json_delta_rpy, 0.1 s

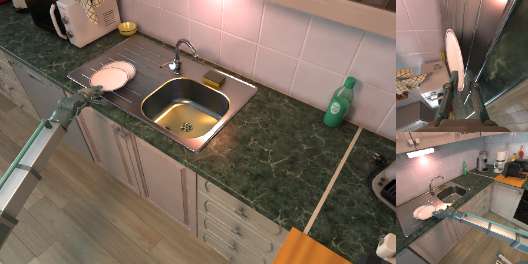R 962 358 45, 86 35 -38, -35 -14 -93, 16. Base. Camera 369 -672 959, 54 40 -74, 60 -80 0

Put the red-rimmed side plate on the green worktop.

{"arm": {"position": {"x": 5.4, "y": 2.8, "z": -2.0}, "grip": 0.15}}
